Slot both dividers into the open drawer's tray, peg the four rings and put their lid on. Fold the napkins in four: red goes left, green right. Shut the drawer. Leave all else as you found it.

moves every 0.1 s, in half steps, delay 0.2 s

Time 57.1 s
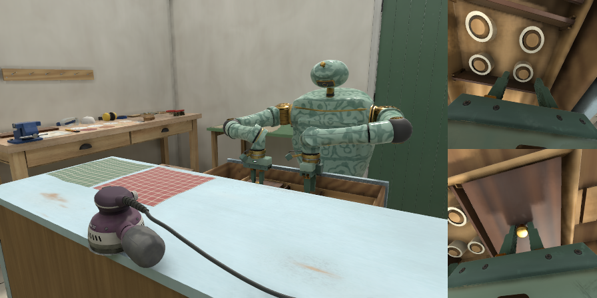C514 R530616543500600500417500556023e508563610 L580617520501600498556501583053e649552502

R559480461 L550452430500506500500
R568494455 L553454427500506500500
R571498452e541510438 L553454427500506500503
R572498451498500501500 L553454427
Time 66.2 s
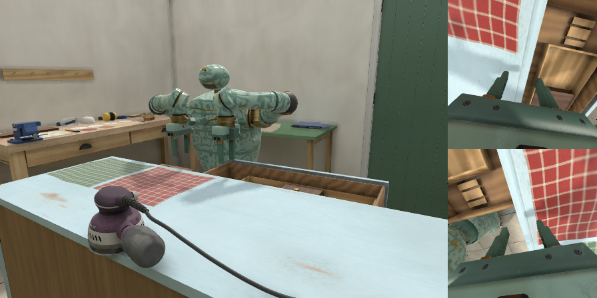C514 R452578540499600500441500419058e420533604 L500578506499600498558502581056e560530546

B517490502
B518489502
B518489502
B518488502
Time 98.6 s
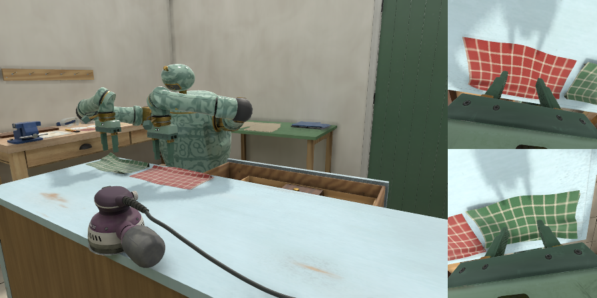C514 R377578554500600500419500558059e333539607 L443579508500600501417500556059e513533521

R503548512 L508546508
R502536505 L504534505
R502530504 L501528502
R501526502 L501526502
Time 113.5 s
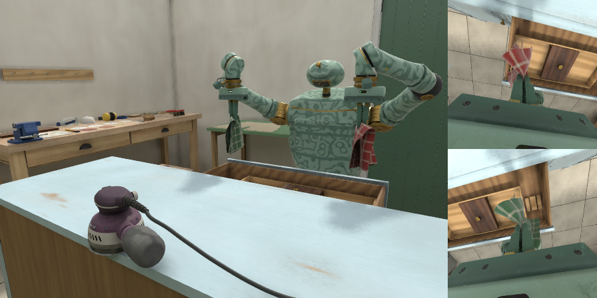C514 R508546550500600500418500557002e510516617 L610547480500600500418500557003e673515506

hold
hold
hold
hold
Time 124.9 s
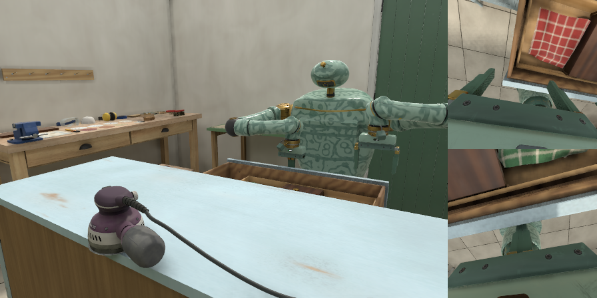C514 R572613568500600501417500556000e510562605 L632589499499600500417499556110e703542500

hold
R488500483497500503500
R475500463493500505500
R464500448490500507500
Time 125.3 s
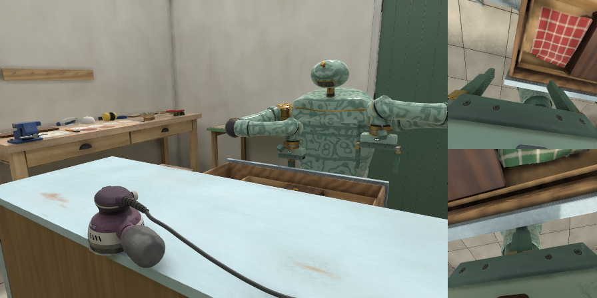C514 R571613567500600500417500556000e510563605 L632589499500600500417500556110e704542500

R457500438488500507500
R445500419483500512500 L499500498
R439500411480500513500
R438500407480500513500e505500491
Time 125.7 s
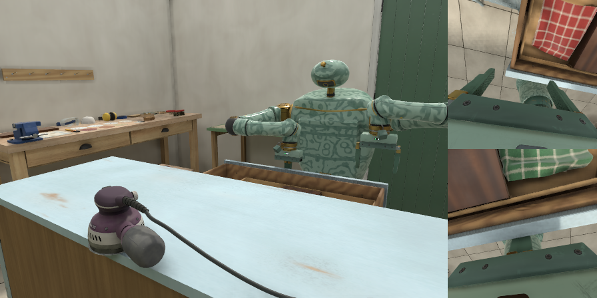C514 R564614556495600494417500556000e510561604 L632588499499600500417500556110e704542500

R438500407480500513500
R438498409478500514500
R440498408478500514500
R440498408480500513500
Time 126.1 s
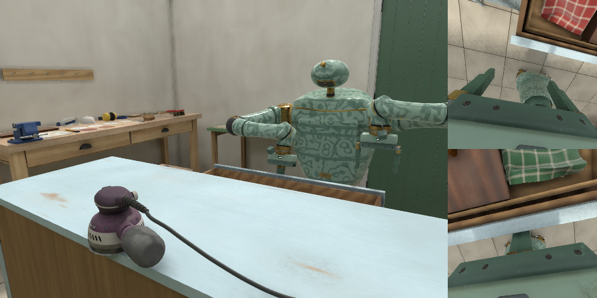C514 R551614538486597480417499556000e511560603 L632589499500600500417500556110e704542500

R441496410480500513500
R440496408478500514500e515500478
R441496410478500514500e516494476
R443496414480498513500e519500474
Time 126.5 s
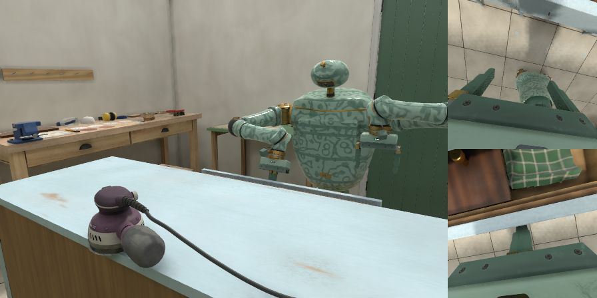C514 R538614519477592467417500557000e514561599 L632589499500600500417500556110e704542500

R448496422483498512500e519500474
R463496444486500508500e516492478
R475496463492500506500
R484496474
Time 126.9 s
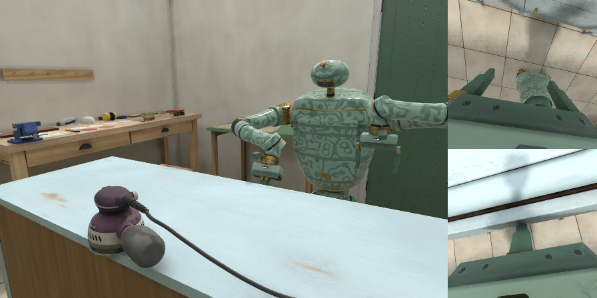C514 R528614504471585457417500556000e518560593 L632589499500600500417500556110e704542500

R486498478496500502500
R486500478
R488500481
R493500488
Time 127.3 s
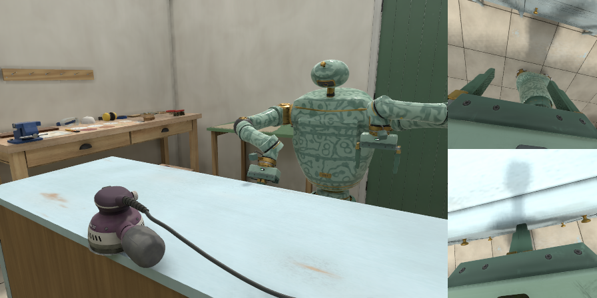C514 R523614497468583453417500556000e520560591 L632589499500600500417500556110e704542500

R496500495499500503500
hold
hold
R506478508
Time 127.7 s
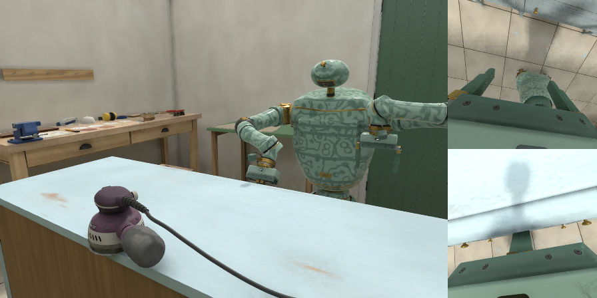C514 R522614495468583454417499556000e522560589 L632588499500600500417500556110e704542500

R515456524498500501529
R531450545503500497500
R539454559508500494540
R549460572516500491540
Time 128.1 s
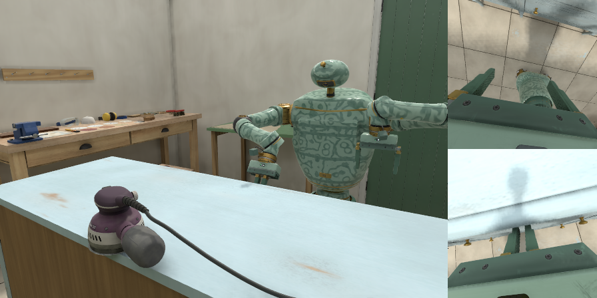C514 R524608498468582453417500556027e520557591 L632589499500600500417500556110e704542500

R554466579519500488540
R548472575517500488540
R537480560514500492517
R524488535
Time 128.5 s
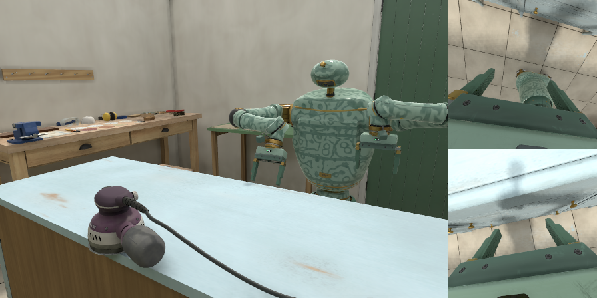C514 R534599513474588461417500556106e515550596 L632589499500600500417500556110e704542500

R511496515505502498500
hold
hold
hold
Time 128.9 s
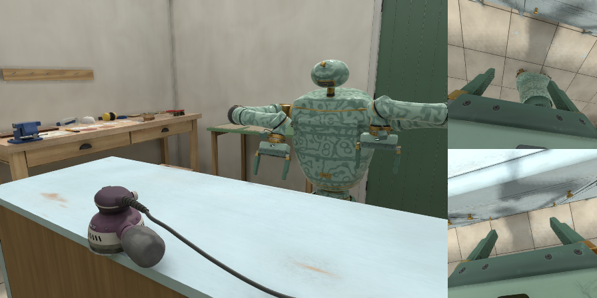C514 R538597518476590465417500556110e514546599 L632589499500600500417500556110e704542500

hold
hold
hold
hold
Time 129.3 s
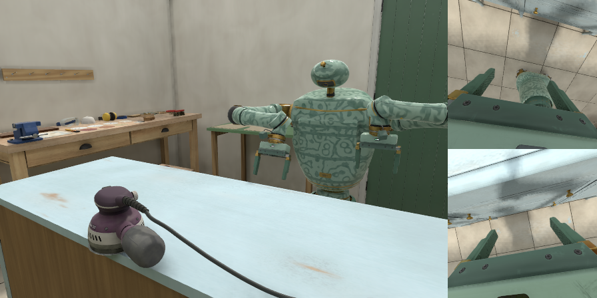C514 R538597519476591465417500556110e514546598 L632589499500600500417500556110e704542500

hold
hold
hold
hold
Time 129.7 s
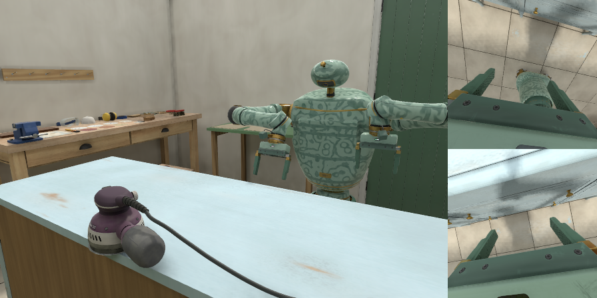C514 R538597519476591465417500556110e514546598 L632589499500600500417500556110e704542500

done
